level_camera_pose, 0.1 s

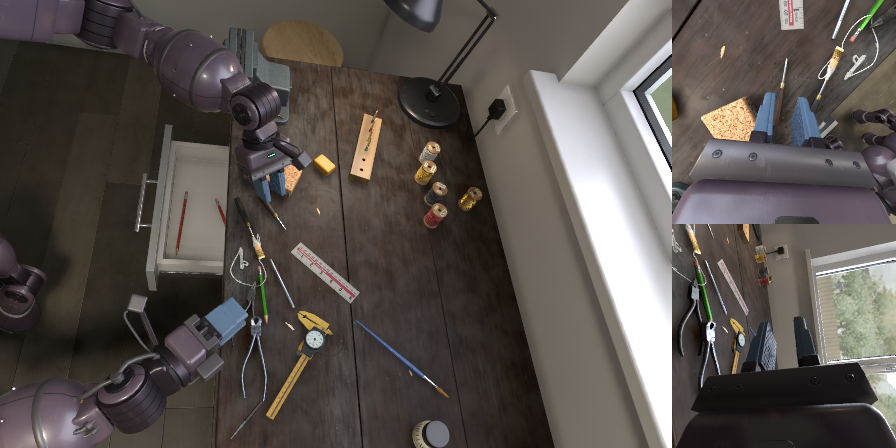R 27 734 262, 69 0 73, 0 -100 0, 26. L 76 816 554, 30 87 -40, -80 0 -61, 23. Camera 1639, 21 83 51, 97 -25 0
R507684316569500573500400500026 L519704388530587460420500439023

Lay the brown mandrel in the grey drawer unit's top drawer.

L520710387527589464420500440023
